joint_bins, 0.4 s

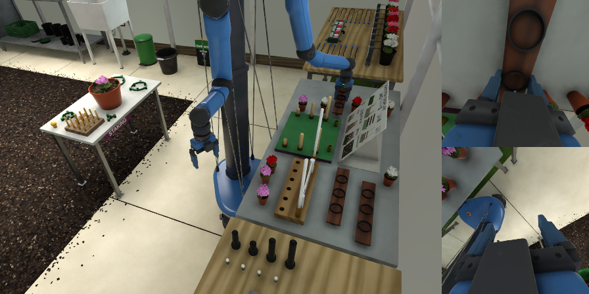R joints 52 -8 114 0 -105 -52, 266 -450 221, 0 0 -100, 0 -100 0, 94. L joints 72 9 61 0 -70 48, 197 582 44, 0 0 -100, 86 50 0, 55. Torso joints 833. Base. Camera 1085 -888 1097, -63 40 -66, 59 80 -8

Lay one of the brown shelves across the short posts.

127 127 129 128 128 129 255 106 100 205 128 79 162 124 128 128 128 128
